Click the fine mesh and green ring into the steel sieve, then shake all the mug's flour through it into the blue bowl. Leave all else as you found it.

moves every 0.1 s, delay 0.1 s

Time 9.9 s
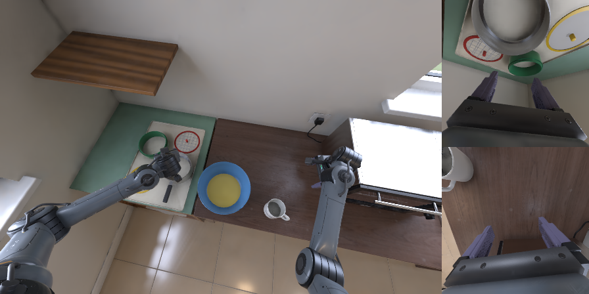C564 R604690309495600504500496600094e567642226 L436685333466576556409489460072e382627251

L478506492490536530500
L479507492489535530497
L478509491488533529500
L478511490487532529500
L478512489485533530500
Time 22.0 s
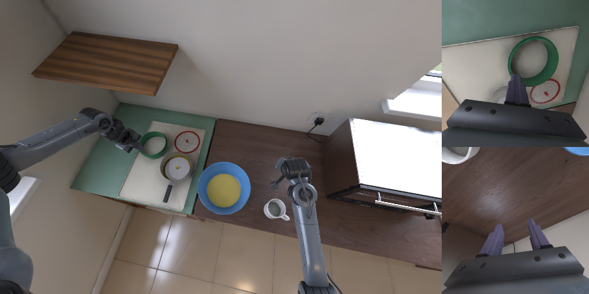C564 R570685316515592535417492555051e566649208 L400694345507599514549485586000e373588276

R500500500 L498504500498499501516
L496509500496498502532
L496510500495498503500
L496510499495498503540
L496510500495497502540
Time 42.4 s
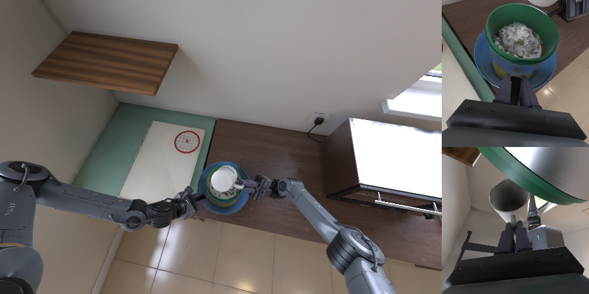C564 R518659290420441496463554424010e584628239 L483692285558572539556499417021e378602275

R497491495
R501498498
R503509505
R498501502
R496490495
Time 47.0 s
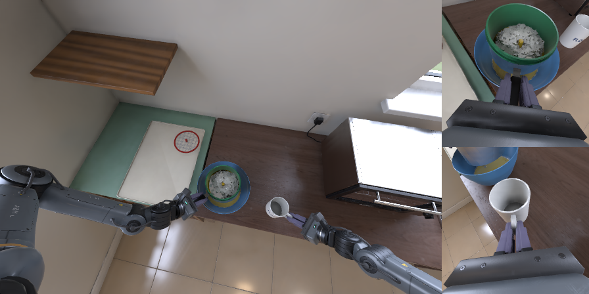C564 R575701266445571544562500578010e634588199 L480696287558569544561500421021e378604273

L506499493501503499500
L485499525501484499500e497499498
L494499507500497499500
L516498476501516499500
L505499494501503499500
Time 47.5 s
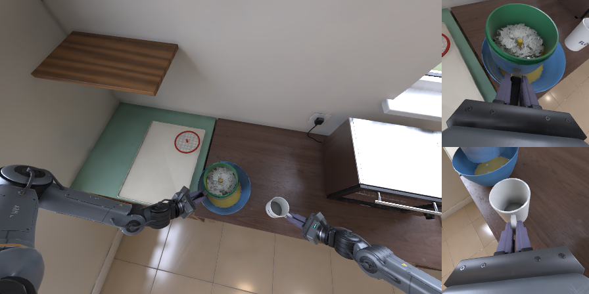C564 R575702267445570544562500578010e634588199 L481696286559569542558500419021e379604273

L485499525500484498500
L494499508500496499500
L515499476501516499500
L506499494501503499500
L484499524501484499500
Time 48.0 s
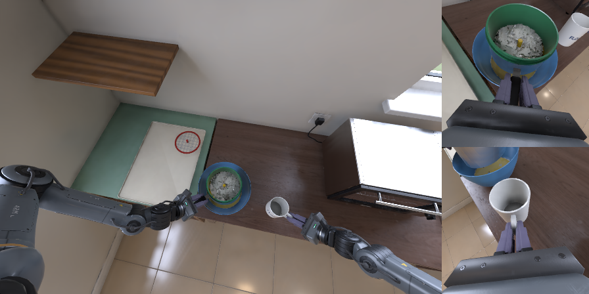C564 R575702266445571544562500578010e634588199 L483696282563568537551500414021e379604273

L494499507501497499500e500498501
L515499476501516499500e506497508
L506498495500503499500e501500501
L485499525500484499500
L494499506501497499500
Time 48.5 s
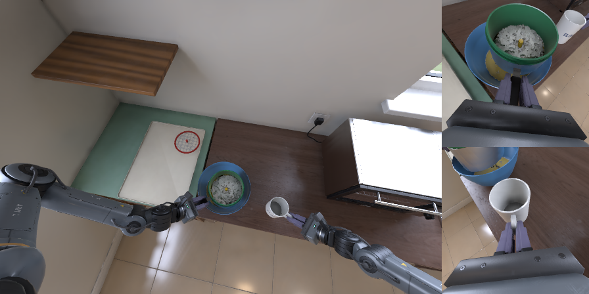C564 R575702266445571544562500578010e634589199 L484696281563568537551500414021e379604274

L516499475501516499500
L506499494500503499500
R501499500 L485499525500484499500
L494499507501497500500
L515499475501516499500
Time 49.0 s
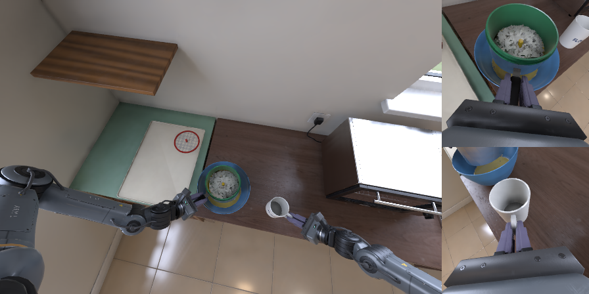C564 R575702266445571544562500578010e634588199 L480696287558568544561499421021e378605273

L506498494501503499500
L484499525501484499500e497499498
L494499507500497499500e500497502
L516498476501516499500e504499505
L506499494501503499500e501501500
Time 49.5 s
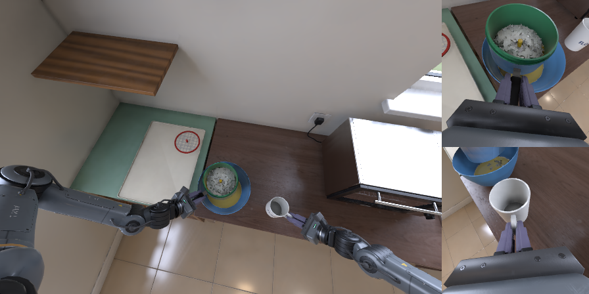C564 R574702267445570544562500578010e634588199 L480696286559569542559500419021e379604273

L485499525500484499500e495500495
L494499507500497499500e498500498
L516499475501516499500e504500504
L506499493501503499500e501501500
L485499526501484499500e495501494
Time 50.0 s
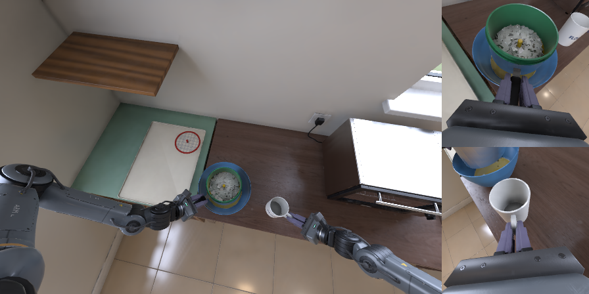C564 R574702267445570544562500578010e634588199 L483696282563569537551500414021e379604274

L494499508501497499500
L515499475501516499500
L505499493500503499500
L485499525500484499500
L495499508501497500500
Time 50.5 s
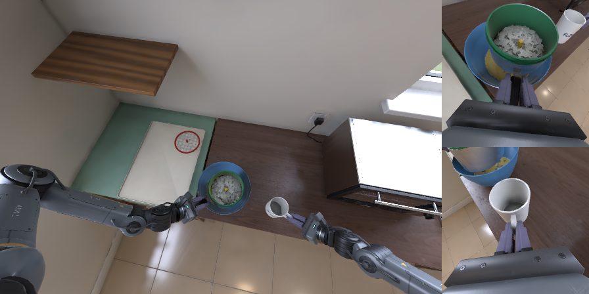C564 R575702266445571544562500578010e634588200 L483696283562568539554499416021e379605273

L515499475501516499500
L505499493501503499500
L484499525500484499500
L495499507500497499500e500498502
L517499474501517499500e506498508
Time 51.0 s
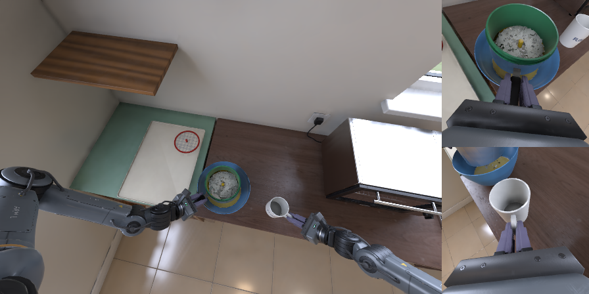C564 R575702266445571544562500578010e634588200 L480696287558569544561499421021e378605272

L514499483501510499500e504500504
L497499510500494499500e498501498
L490499516500492499500
L495498506501497499500
hold
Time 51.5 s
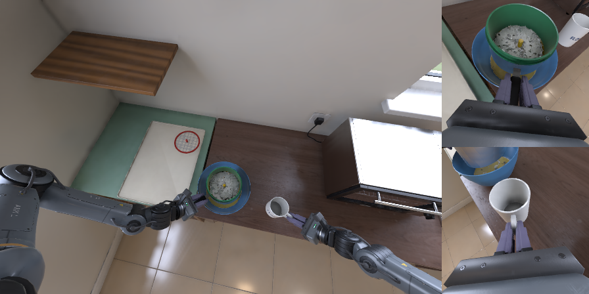C564 R575702266445571544562500578010e634588199 L482696285561569540556499417021e379604273

hold
hold
hold
hold
hold
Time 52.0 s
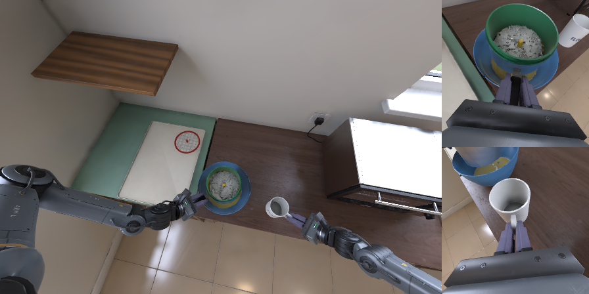C564 R575702266445571544562500578010e634588199 L482695285561568541556500417021e379604273

hold
L492501512501493498500
L487502517502489497500
L503501492502505498500
L520499469501519499500
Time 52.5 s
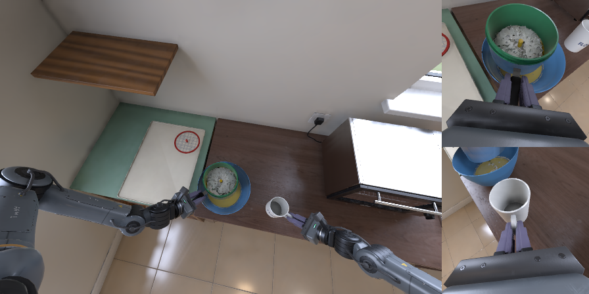C564 R575702266445571544562500578010e634588199 L479696288558567547563499422021e378605272

L506499493501504499500
L483499527501484499500
L494499507500497499500
L516499475500516499500e506498507
L506499494501503499500
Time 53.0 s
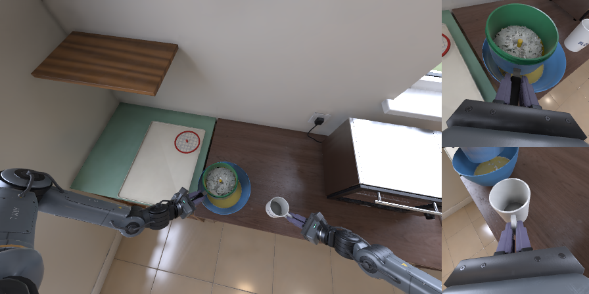C564 R574702267445570544562500578010e634588199 L480696286561567543558499419021e378605272

L485499526501484499500
L494499506500497500500
L516498474501516499500
L506499493501503499500
L485499526500484499500
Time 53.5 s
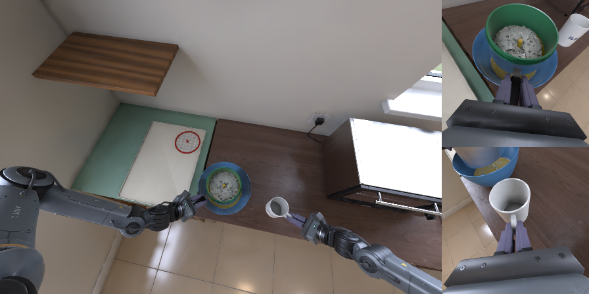C564 R574702267445570544562500578010e634588199 L483696282564566538551500414021e379605273

L494499508500497499500
L515499475501516499500
L506499493501503499500e503500503
L485499525500484499500
L495498508501497499500
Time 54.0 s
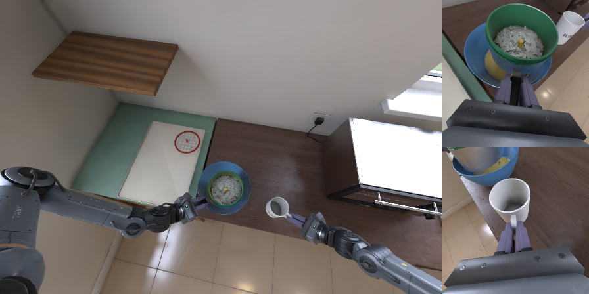C564 R575702266445571544562500578010e634588199 L484696281565566538551499414021e379605273

L516499475501517499500
L505499493500503499500
L484499526500483499500
L494499507501497500500
L516499474501517499500
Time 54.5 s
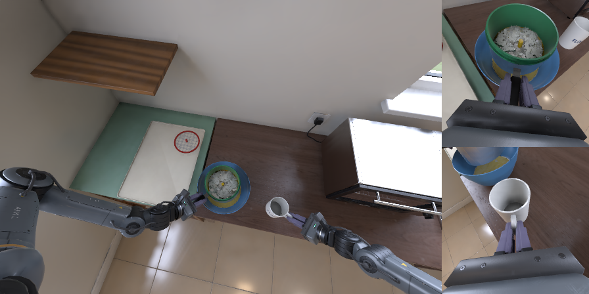C564 R575702266445571544562500578010e634588200 L481696285561566543558499418021e378606272

L506499494501503499500
L484499526500483499500e498500498
L495499507500497499500e500498502
L516499475501517499500
L505499493501503499500
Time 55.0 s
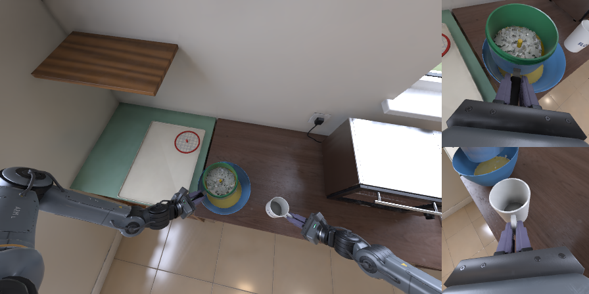C564 R574702267445570544562500578010e634588199 L480696286561566543558499419021e378605272

L484499526500483499500
L495499507500497500500
L516499475501517499500
L506499493501503499500
L484499525500483499500
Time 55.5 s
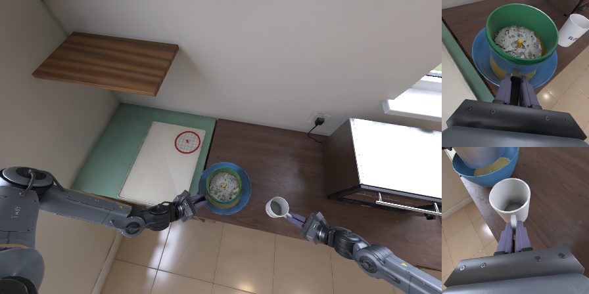C564 R575702267445571544562500578010e634588199 L483696282565566538551500414021e379605273

L495499507500497499500
L516499475501517499500e506498507
L505499493501504499500
L484499526501483499500
L494499507500496500500
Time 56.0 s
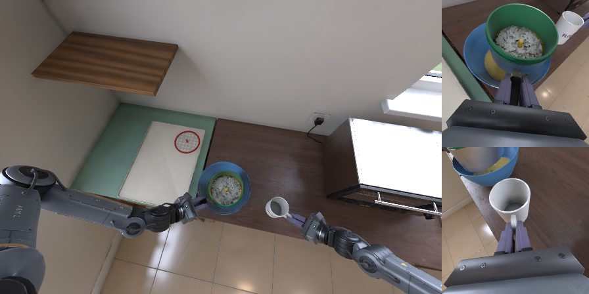C564 R575702266445571544562500578010e634588200 L483696283564566540553499415021e379605273

L516499474500517500500
L506498494501503499500
L484499526501483499500
L494499507500497499500
L516499475501517499500
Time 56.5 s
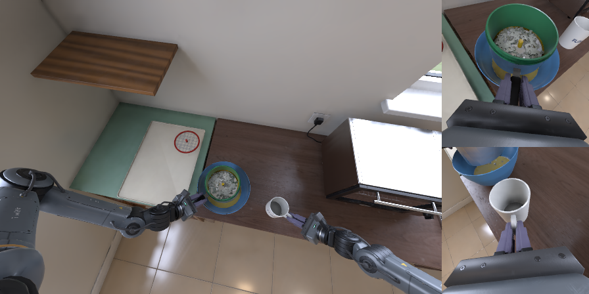C564 R575702266445571544562500578010e634588199 L480696287559567546561500421021e378606271

L505499494501503499500e503500504
L484499526500483499500e499500499
L495499507500497499500e499499499
L516499475501517499500
L506499493501503499500
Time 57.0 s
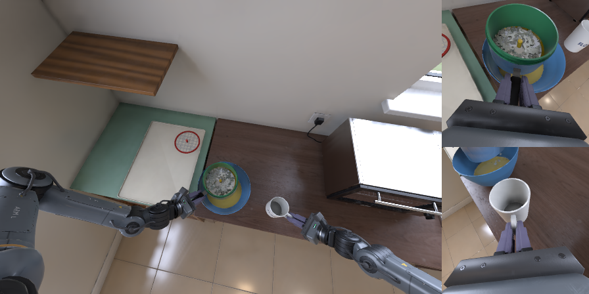C564 R575702267445570544562500578010e634588199 L480696286561566543558499419021e378605272

L485499526500483499500
L494499507500497500500
L515499475501517500500
L505499494501503499500
L485499525500484499500
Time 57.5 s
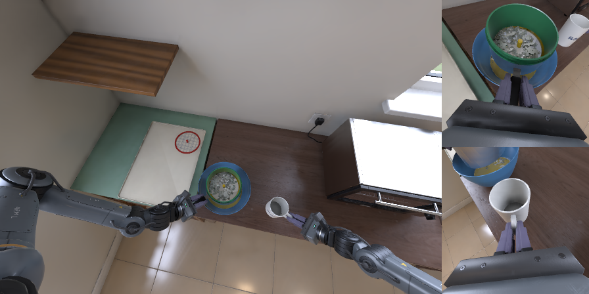C564 R574702267445570544562500578010e634588199 L483696282564567538551500414021e379605273

L495499506500497499500
L516499475501516499500e505499507
L505499494501503499500
L484499526500484499500
L495499507500497499500
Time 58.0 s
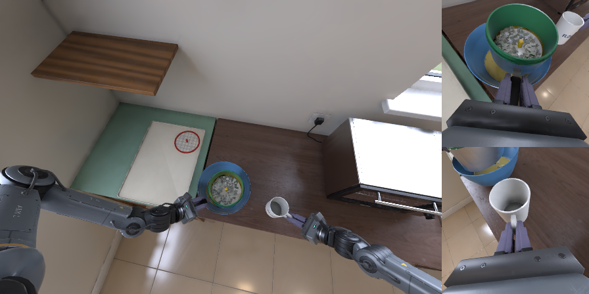C564 R575702266445571544562500578010e634588199 L483696283563566540554500416021e379605273

L516499475501516499500
L505499493501503499500
L484499525500484500500
L495499507500497500500
L516499476501516499500
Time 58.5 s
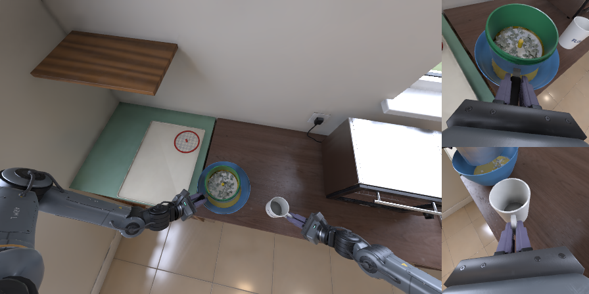C564 R575702266445571544562500578010e634588199 L480696287559567545561499421021e378605272

L505499493501503499500e503500503
L484499525501484499500e498500498
L495499507500497499500
L517499473500517499500
L514499482501510499500
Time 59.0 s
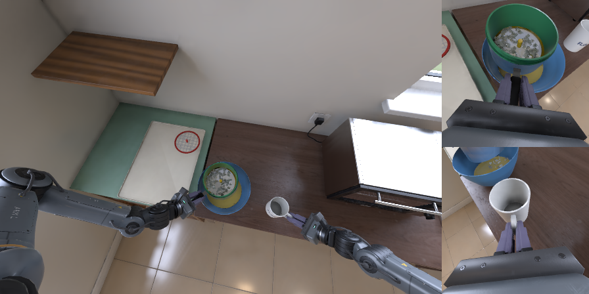C564 R575702267445570544562500578010e634588199 L480696286561566543558499419021e378605272

L497499510501494499500
L491499516500492500500
hold
hold
hold
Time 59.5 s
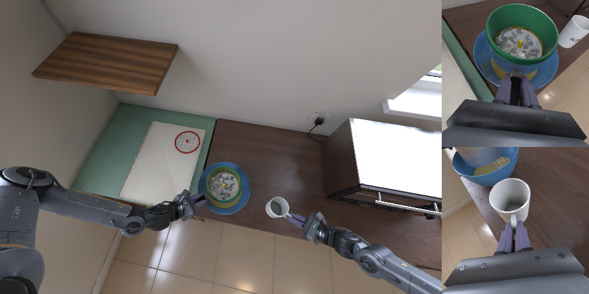C564 R575702267445571544562500578010e634588199 L482696285562567541556500417021e378605272

hold
hold
hold
hold
hold
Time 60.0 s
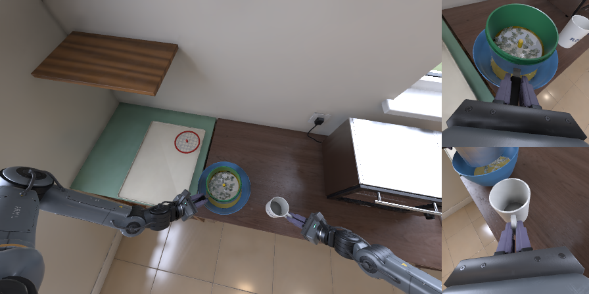C564 R575702266445571544562500578010e634588199 L482696284562567541556500417021e378605272

hold
hold
L492499512500493499500
L487498517500489500500
L504498492500505500500
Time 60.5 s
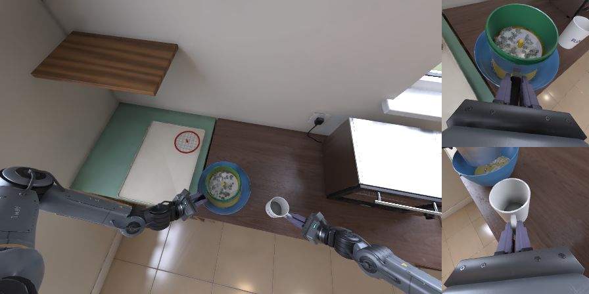C564 R575702266445571544562500578010e634588199 L481696287560567544559499420021e378605272

L520499469501519499500
L505500494501503499500
L484499526500484499500
L495499506500497499500e501498502
L516499475501516499500e506498507
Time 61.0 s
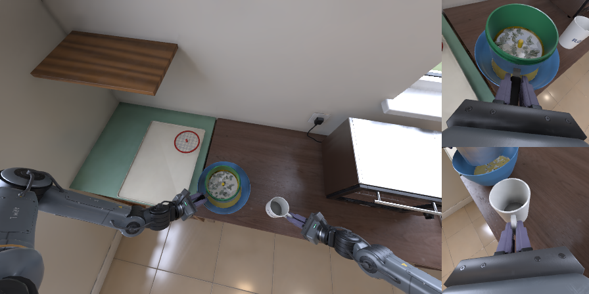C564 R575702266445571544562500578010e634588199 L480696287559567545561499421021e377605271

L505499494501503500500
L484499525500484500500
L495499506500497499500
L516499475501516499500
L505499494501503499500
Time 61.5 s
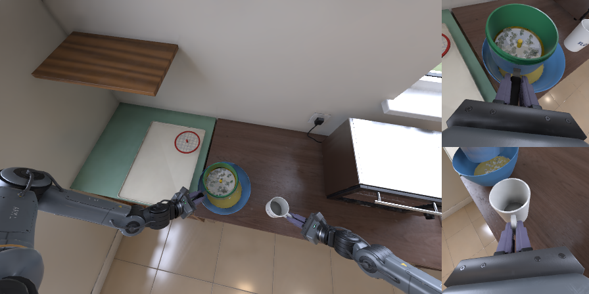C564 R574702267445570544562500578010e634589199 L480696286560567543558500419021e378605272

L485499525500484499500
L495499506500497499500
L516499475501516499500
L505500494501504499500e502499504
L484500525500484499500e498499499
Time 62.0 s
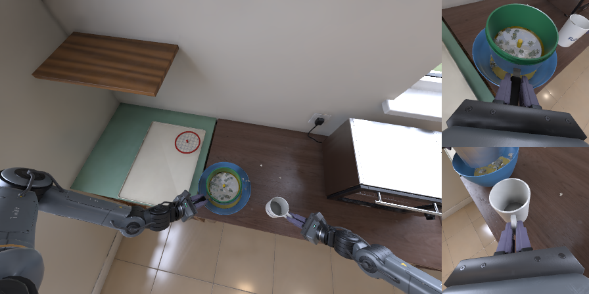C564 R575702267445571544562500578010e634589199 L483696282564567538551500414021e378605272

L495499507500497500500e499499500
L516499475501516500500
L505499494501503499500
L484499525500484499500
L495499506500497499500
